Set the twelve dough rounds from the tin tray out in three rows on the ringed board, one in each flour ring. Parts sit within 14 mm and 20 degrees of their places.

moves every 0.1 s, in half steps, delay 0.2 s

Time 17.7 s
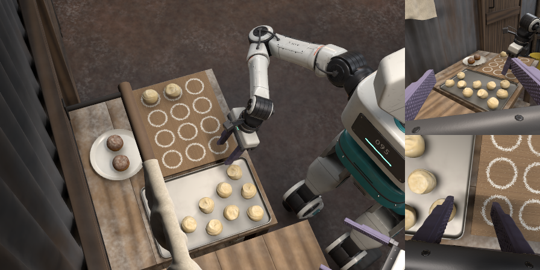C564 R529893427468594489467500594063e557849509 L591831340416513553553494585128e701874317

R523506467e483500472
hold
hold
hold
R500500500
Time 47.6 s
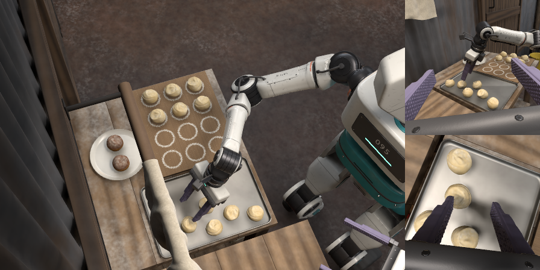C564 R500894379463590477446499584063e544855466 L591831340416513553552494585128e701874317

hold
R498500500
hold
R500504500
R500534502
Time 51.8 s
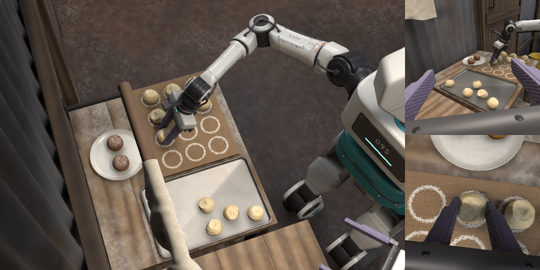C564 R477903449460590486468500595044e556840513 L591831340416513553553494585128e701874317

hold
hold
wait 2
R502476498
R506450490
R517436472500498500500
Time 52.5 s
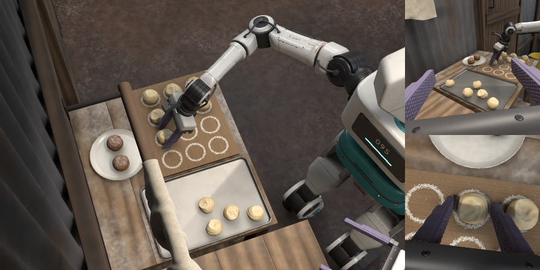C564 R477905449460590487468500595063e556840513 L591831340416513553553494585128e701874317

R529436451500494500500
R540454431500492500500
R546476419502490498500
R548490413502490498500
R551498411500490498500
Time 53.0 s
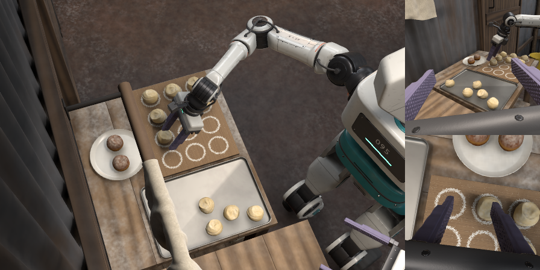C564 R483890439460590485465500594063e553840510 L591831340416513553553494585128e701874317

R551504411500488498500
R551508411500488498500
R551512411500490500500
R550516413500490500500
R550518415500490498500
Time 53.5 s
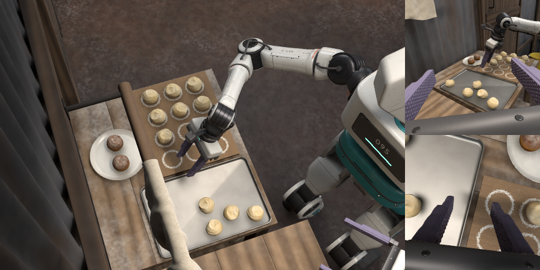C564 R497890414463591482455500589063e548849494 L591831340416513553553494585128e701874317

R548518417500490498500
R540516431500492500500
R532512447498496500500
R517506472
R504502492
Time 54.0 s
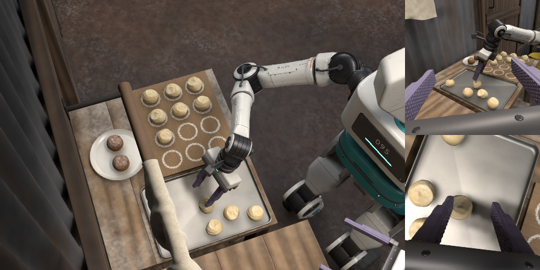C564 R510894392465591479448499585063e546856477 L591831340416513553553494585128e701874317

R502500500500498500500
hold
R500506500
R500538500
R502568502500500498481
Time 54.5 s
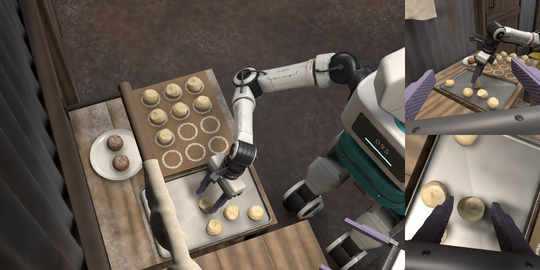C564 R513895389465591479447500585063e546857474 L591831340416513553553494585128e701874317

R500558502
R500530500
R500512500
hold
hold
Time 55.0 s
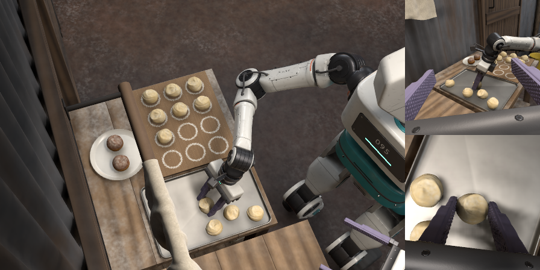C564 R513906389466592478447500585045e548861476 L591831340416513553553494585128e701874317

hold
hold
R500500500
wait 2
R500476500
R500448502500500500497
R495428518500500502490
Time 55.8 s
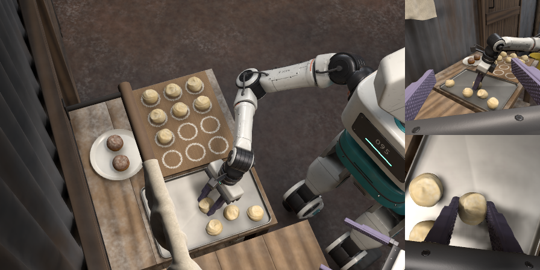C564 R513906389466592479447500585044e548861476 L591831340416513553553494585128e701874317

R491426532500500500490
R493454526500500500490
R498486510500500500508
hold
hold
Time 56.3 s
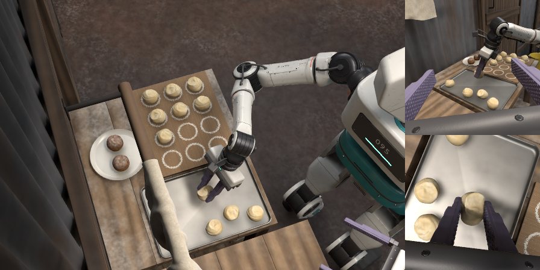C564 R512891393465591478447500585036e545855478 L591831340416513553553494585128e701874317

hold
hold
hold
hold
R502514500500504500519
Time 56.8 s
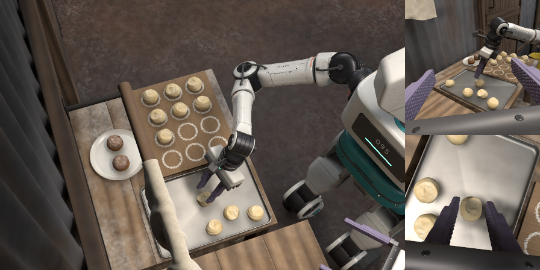C564 R512891394465591478447500585044e545855478 L591831340416513553553494585128e701874317

R502526502500508498500
R500520502
R500506500502502500500
hold
hold
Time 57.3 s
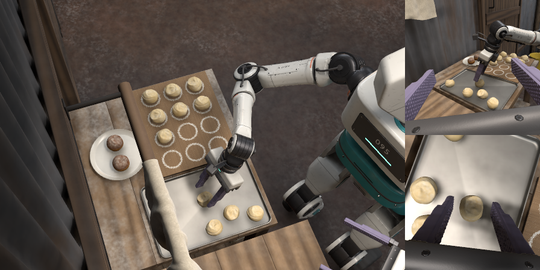C564 R512895394466592479450501586063e546856478 L591831340416513553553494585128e701874317

R498538500
R498570500498500500477
R500560502
R500530502
R500510500
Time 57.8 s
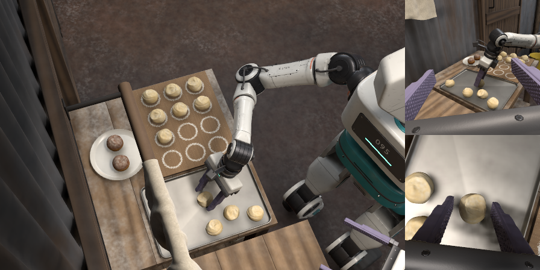C564 R512904394466592480450500587063e548859479 L591831340416513553553494585128e701874317

R500504500500500500497
hold
hold
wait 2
R500476500
R498450502
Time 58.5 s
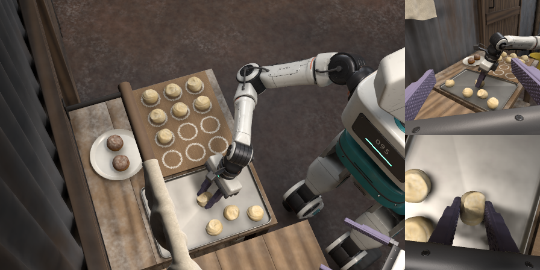C564 R512907394465592480450500587038e549860480 L591831340416513553553494585128e701874317

R493430518
R493426532
R495452524
R498484508
hold
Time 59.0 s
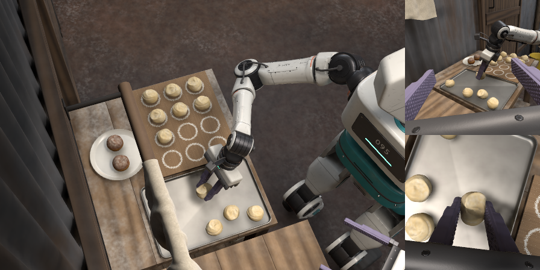C564 R511893398465591480450500587038e546855482 L591831340416513553553494585128e701874317

hold
hold
R493500528500504500500
R486500558500508500500
R482498580500510500500
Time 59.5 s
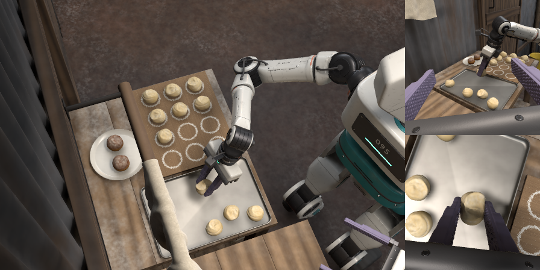C564 R510891399465592480450500587038e546854482 L591831340416513553553494585128e701874317

R479498589502510500500
R477498595502510498500
R477498595500512498500
R477498595500512500500
R477500595500512500500
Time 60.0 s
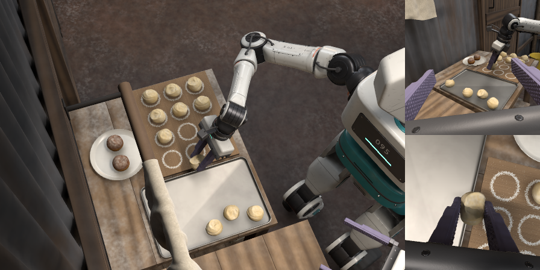C564 R505891423464592484459500591038e550847501 L591831340416513553553494585128e701874317

R477506595500512498500
R477516593502512498500
R482536582502510500500
R484550566500508500500
R491552542500506500500
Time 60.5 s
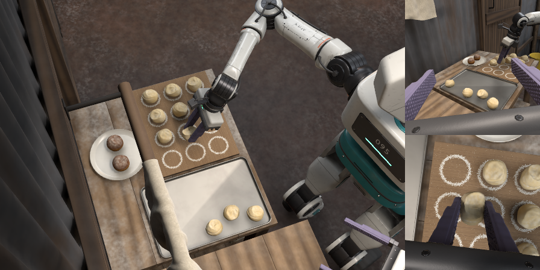C564 R499893446463592488469500595038e559826520 L591831340416513553553494585128e701874317

R497544518500502500525
R500530506
R500514502
hold
R500502500
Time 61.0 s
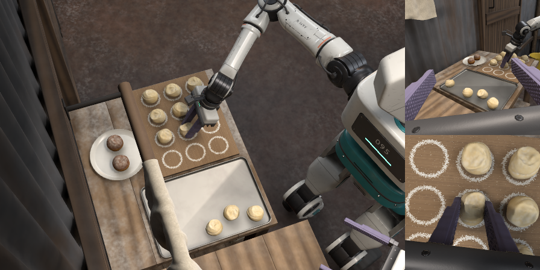C564 R497905456463592489472500596039e562819523 L591831340416513553553494585128e701874317

hold
hold
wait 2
R502476496
R504450490
R515434470500496500500
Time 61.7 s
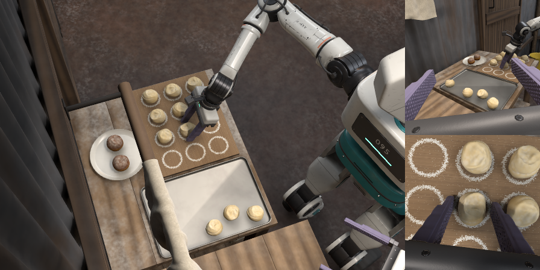C564 R497905456463592489472500596063e562820523 L591831340416513553553494585128e701874317

R526436447502492498500
R534454427500490498500
R540476415500488500500
R545490409500488500500
R545496407500488500500
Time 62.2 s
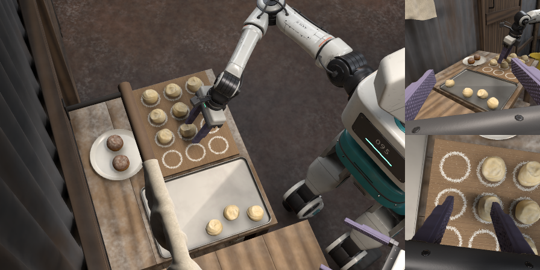C564 R502890445464592487468500595063e560825521 L591831340416513553553494585128e701874317

R545500407500486500500
R545502407500486500500
R545506409500488500500
R545510409500488500500
R545514409500486500500
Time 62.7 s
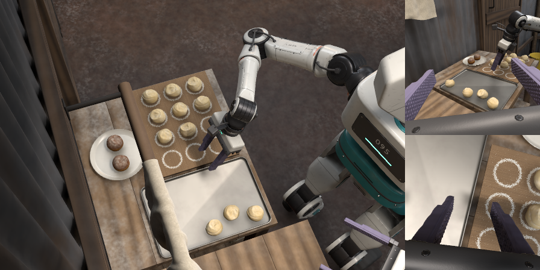C564 R514889420465592483456500590063e551847502 L591831340416513553553494585128e701874317

R545516409500486500500
R545516411498488498500e488520422
R542516415498488498500e486506428
R536514427500490500500e488500438
R528510445e487490454
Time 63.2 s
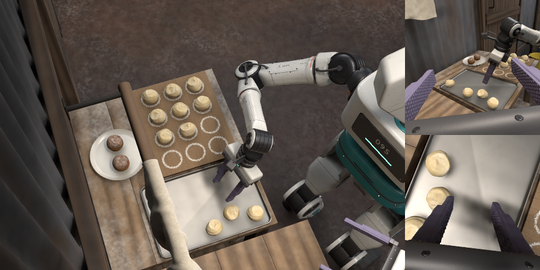C564 R527893395468593480446500584063e547857479 L591831340416513553553494585128e701874317

R515504470498498500500e491488480
R506502490
hold
R500500500
R498506502
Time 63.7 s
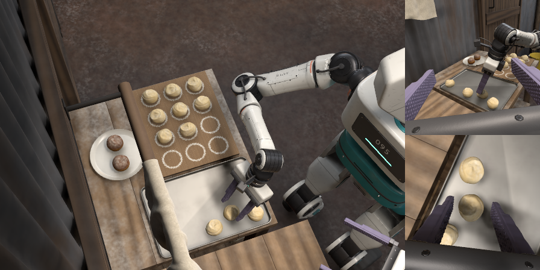C564 R533895383469592478442499581063e544856468 L591831340416513553553494585128e701874317

R498538500
R500566498500500500479
R500556500
R500530500
R500512500
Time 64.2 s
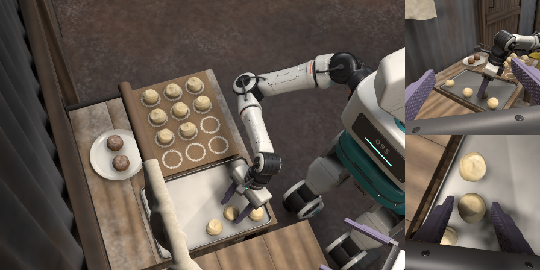C564 R533903383469593478442500581063e546859470 L591831340416513553553494585128e701874317

hold
hold
hold
hold
R500476500
R500448504
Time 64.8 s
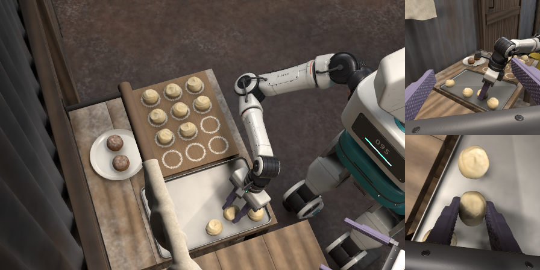C564 R533907383469592478442500581042e547860471 L591831340416513553553494585128e701874317

R495430518
R491426532
R495452524
hold
R498500500
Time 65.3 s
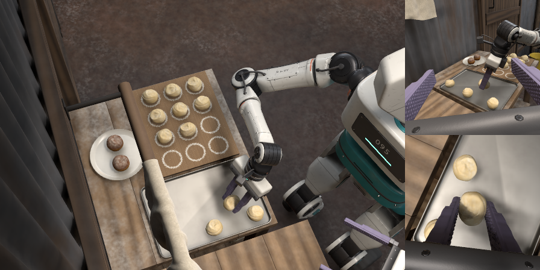C564 R532892387469592477442500581042e544855472 L591831340416513553553494585128e701874317

R498500500
hold
hold
R493500532500504500500
R486500564500510498500
R484498588500514498500
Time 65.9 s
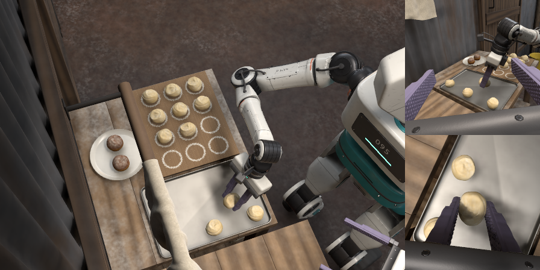C564 R532891387469592478442500581042e544854473 L591831340416513553553494585128e701874317

R479498599500514498500
R479498603502516498500
R479498603502516498500
R479500603502516498500
R479500605502516498500
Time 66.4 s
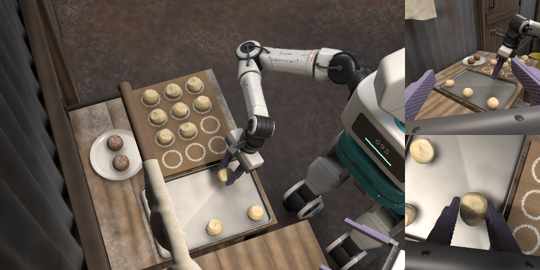C564 R527891411468593482452500588042e548847496 L591831340416513553553494585128e701874317

R479498605502518498500
R479498605502518498500
R479504603502516498500
R477514601500516500500
R479532593500516500500
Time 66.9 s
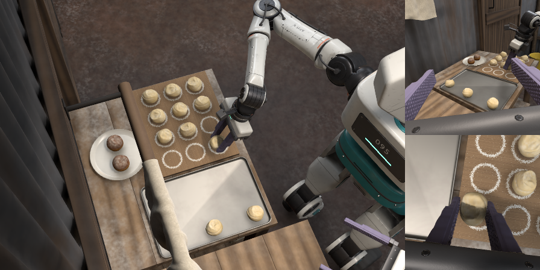C564 R521891440467594488467500594042e560822521 L591831340416513553553494585128e701874317

R484548580502512498500
R491554550502506498500
R495550522500502500521
R500532506
R500514502
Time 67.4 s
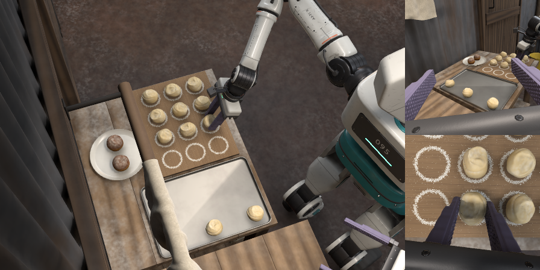C564 R516901462467594493478500598042e568801526 L591831340416513553553494585128e701874317

hold
hold
hold
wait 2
R500472494
R496442484
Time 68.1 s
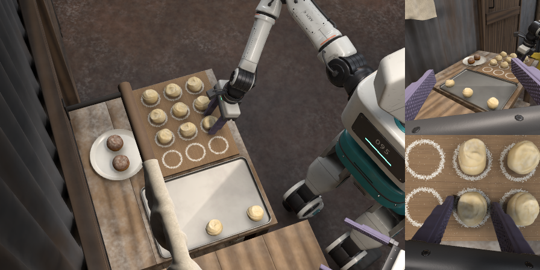C564 R516905463466594493478500598063e567803526 L591831340416513553553494585128e701874317

R487432458500496502500
R476438429498492504500
R469460407498488504500
R467482395498488504500
R465494391498488504500e438644426
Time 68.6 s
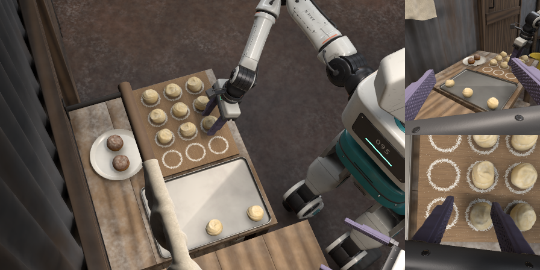C564 R514893456465593492476500597063e566807526 L591831340416513553553494585128e701874317

R465496391498488506500
R465494389498488506500
R467498389498488506500
R467502389498488506500
R467506391498488506500
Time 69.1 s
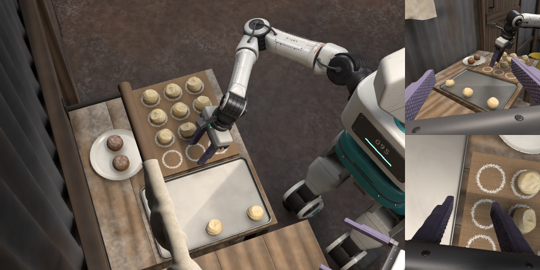C564 R504889424464592485464501593063e550841505 L591831340416513553553494585128e701874317

R467510391498488506500
R467512393496488506500
R465514391496488506500
R465516391496490508500
R467516391496490508500
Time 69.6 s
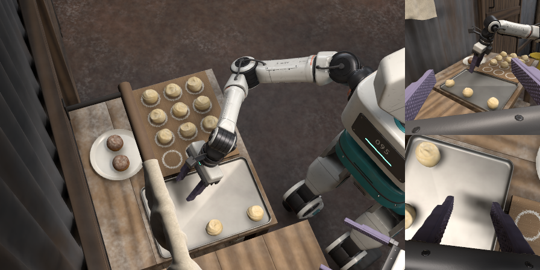C564 R495890394462590480454500589063e542850477 L591831340416513553552494585128e701874317

R467514397496488506500
R470512411496490504500
R478512431
R487508464498498504500
R494504490
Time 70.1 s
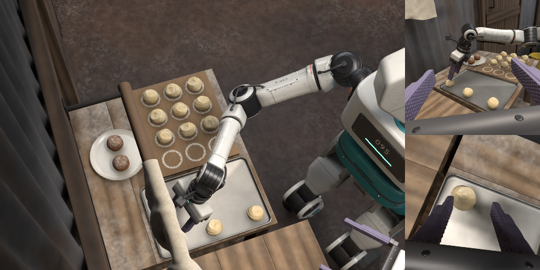C564 R486894366461588474445500583063e541849451 L591831340416513553552494585128e701874317

hold
R498502502
R498508500
R498538502
R500568502500500498481
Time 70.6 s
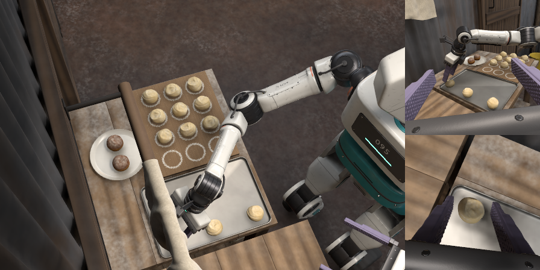C564 R485895361459587473444499583063e542848447 L591831340416513553553494585128e701874317

R500558502
R500530500
R500510500498500502500
hold
R500502502500500500497
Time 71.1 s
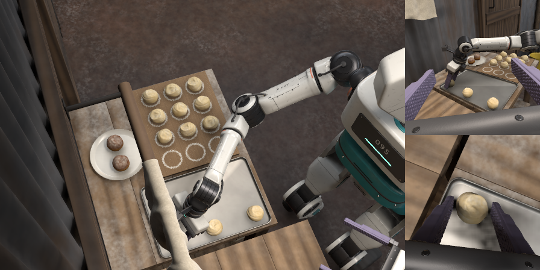C564 R485906361460588473444500583060e544852447 L591831340416513553553494585128e701874317

hold
hold
hold
R500474500
R500448504
R497428518
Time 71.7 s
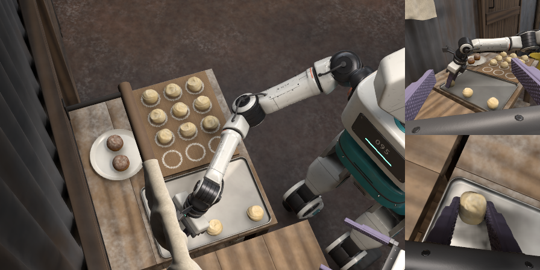C564 R485907361460587472444500583042e544853448 L591831340416513553553494585128e701874317

R499426532
R499452526
hold
hold
hold
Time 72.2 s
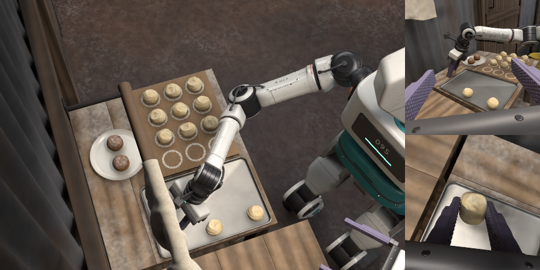C564 R484891366459587472444500583042e540848453 L591831340416513553553494585128e701874317

hold
R501498530500504500500
R500498564502506498500
R500498588502506496500
R499500598502508496500
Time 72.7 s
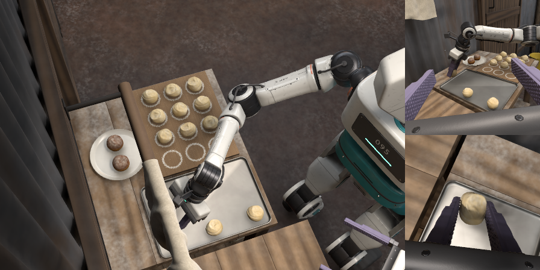C564 R485891368459587473445500583042e540848455 L591831340416513553553494585128e701874317

R499500604502508496500
R499498604502508496500
R499498604502508496500
R501500604502508496500
R501506604502508496500
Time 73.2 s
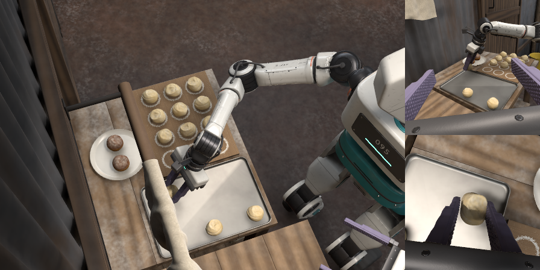C564 R484890395460589477451500587042e541848478 L591831340416513553553494585128e701874317

R499516602502508496500
R499534590502508496500
R500550576502506498500
R501554548
R501548522500502500521
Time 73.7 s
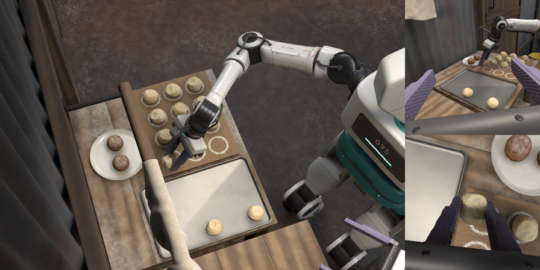C564 R484894423461590481458501591042e548843500 L591831340416513553553494585128e701874317

R500532506
R498514502502500500500
hold
hold
hold
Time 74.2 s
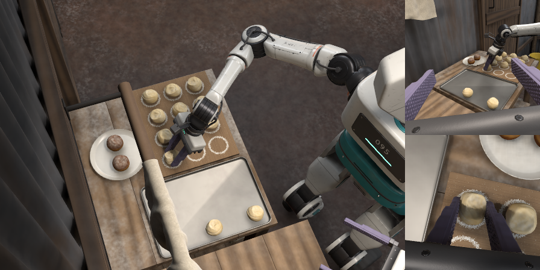C564 R484905430461590483459500591050e551843505 L591831340416513553553494585128e701874317

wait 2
R504472494
R508444486500498500500
R521430463500488500500
R538436435500476498500
R550458415500468498500
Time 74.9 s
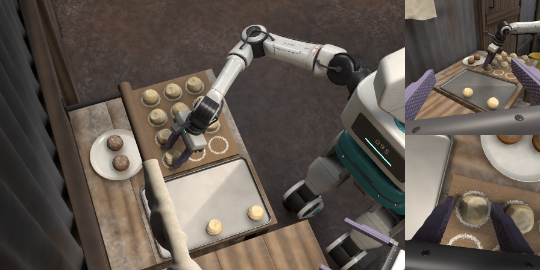C564 R485901429461590483459500591063e550842504 L591831340416513553553494585128e701874317

R555480406500464500500
R557494400500464500500
R559502400500464500500
R559508402500464500500
R559512402500466500500
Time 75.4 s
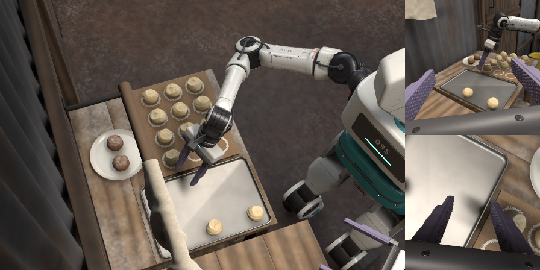C564 R497889408467591473437500577063e545845493 L591831340416513553553494585128e701874317

R559518404500466498500
R557518406498466498500
R550516419498472500500
R538512439498482500500
R521508467500492500500
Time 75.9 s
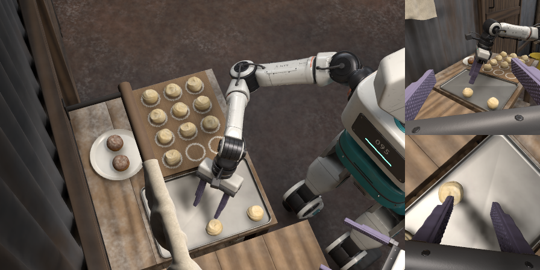C564 R515893379480591464413500549063e542851474 L591831340416513553553494585128e701874317

hold
hold
R500500502498500500500
R500500500
hold
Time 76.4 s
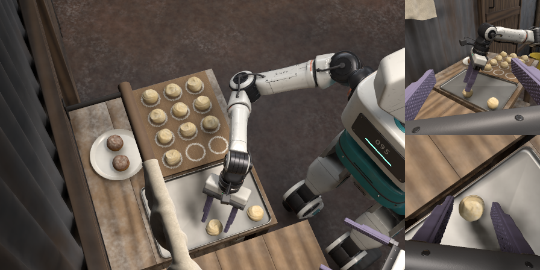C564 R520894370482591462409500542063e542852468 L591831340416513553553494585128e701874317

R500506500
R498536500
R498568500500500500479
R500558500
R500530500
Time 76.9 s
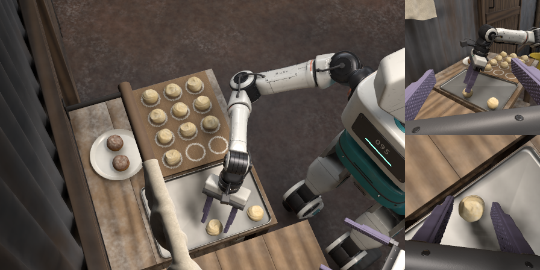C564 R520897370482591462409500542063e543853468 L591831340416513553553494585128e701874317

hold
R500504502500500500497
hold
hold
hold
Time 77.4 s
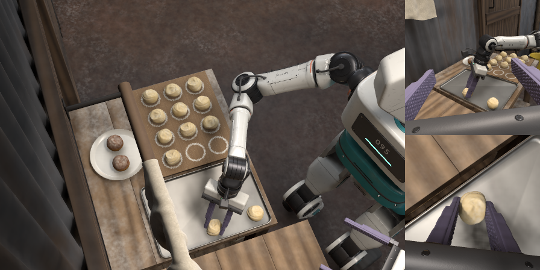C564 R520906370482591461409500542041e545856469 L591831340416513553553494585128e701874317

hold
R500476500
R500450502502500500503
R495428518
R491426532
R493452524
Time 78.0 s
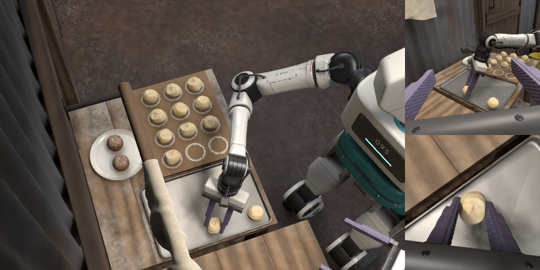C564 R520902370482591462409500542041e543855469 L591831340416513553553494585128e701874317

R498484508500500500496
hold
hold
hold
hold
